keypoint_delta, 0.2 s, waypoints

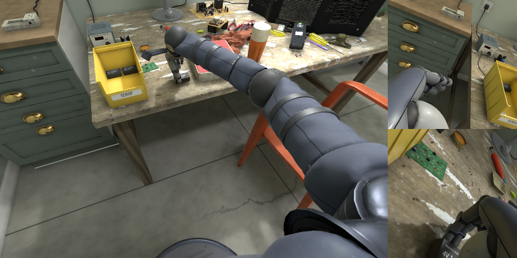R -73 455 658, 15 99 6, -36 0 93, 29, tips 16 8 125, 20 52 124, 6 51 122, -12 90 122, -28 92 108. L -443 260 281, 60 57 56, 72 -8 -69, 96, tips 15 12 123, 21 -106 124, 4 -106 125, -13 -107 122, -28 -104 102. Camera 487, 0 78 63, 100 0 0

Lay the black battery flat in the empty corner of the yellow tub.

R499476500494500514505500486t498525498i500490495m499490493r500501500l500500500 L500500500
